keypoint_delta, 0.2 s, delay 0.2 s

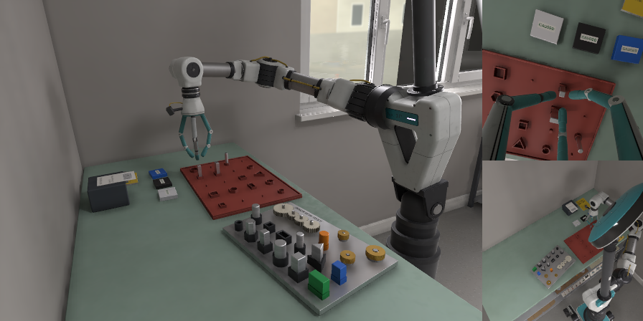R -172 363 1072, 0 100 0, -12 0 99, 26, tips 0 -19 200, 17 9 199, -17 10 200. Base. Camera 1301, -2 34 94, 100 5 0

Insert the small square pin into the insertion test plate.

R500512500501500495499500504t500500500i500500500m500500500 B500500500
